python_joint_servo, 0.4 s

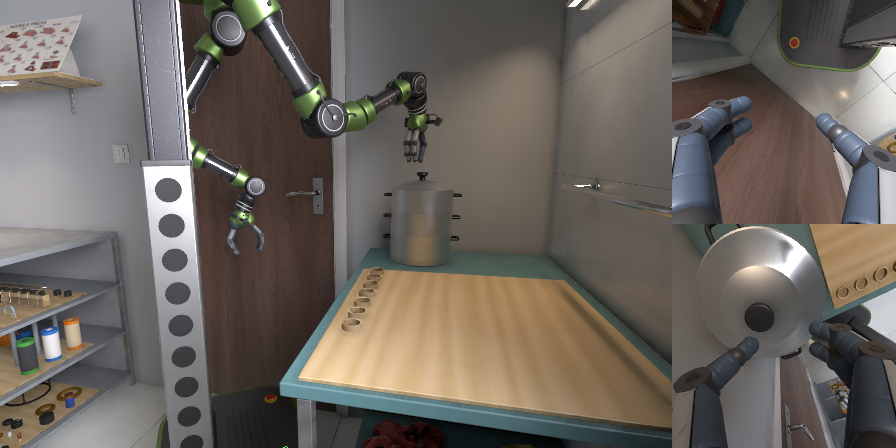R joints -14 28 89 13 -82 161, 649 -58 1158, -4 -2 -100, -82 -57 5, 50, tips 0 -34 146, 12 33 147, -12 33 146. L joints -2 -40 100 1 -91 2, 108 220 831, 15 0 -99, -99 0 -15, 64, tips 0 41 145, 12 -40 146, -12 -40 146. Torso joints 834. Base. Camera -36 -1168 1163, 33 93 -18, 94 -34 -1
right.servo_j([-0.240, 0.495, 1.546, 0.230, -1.428, 2.813])
right.gripper.move(0.050)
right.move_thumb(0.000, -0.034, 0.146)
right.move_index(0.012, 0.033, 0.147)
right.move_middle(-0.012, 0.033, 0.146)
left.servo_j([-0.029, -0.706, 1.754, 0.015, -1.597, 0.026])
left.gripper.move(0.064)
left.move_thumb(0.000, 0.041, 0.145)
left.move_index(0.012, -0.040, 0.146)
left.move_middle(-0.012, -0.040, 0.146)
torso.move(0.834)
base.move(0.000, 0.000, 0.000)

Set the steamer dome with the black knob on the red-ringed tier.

right.servo_j([-0.231, 0.376, 1.935, 0.234, -1.701, 2.871])
right.move_index(0.012, 0.034, 0.147)
left.servo_j([-0.028, -0.704, 1.753, 0.014, -1.599, 0.026])
